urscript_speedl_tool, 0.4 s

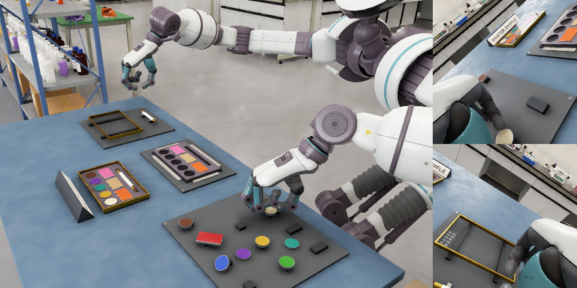R -270 451 1321, -1 100 -1, -88 -2 -48, 4, tips 24 41 133, 27 75 135, 8 54 93. L 123 542 729, -2 100 0, 99 2 14, 10, tips 24 -35 133, 26 -79 135, 9 -54 86. Camera 554, 0 45 89, 100 0 0

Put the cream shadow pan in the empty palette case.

speedl(in_tool([0.000, 0.000, 0.000, 0.00, 0.00, 0.00]), a=5) # right
rq_move(246) # right
set_thumb([0.000, 0.000, 0.000]) # right
set_index([0.000, 0.000, 0.000]) # right
set_middle([0.000, 0.000, 0.000]) # right
speedl(in_tool([0.000, 0.000, -0.013, 0.00, 0.00, 0.00]), a=5) # left
rq_move(255) # left
set_thumb([0.000, 0.000, 0.000]) # left
set_index([0.000, 0.000, 0.000]) # left
set_middle([0.000, -0.001, -0.013]) # left
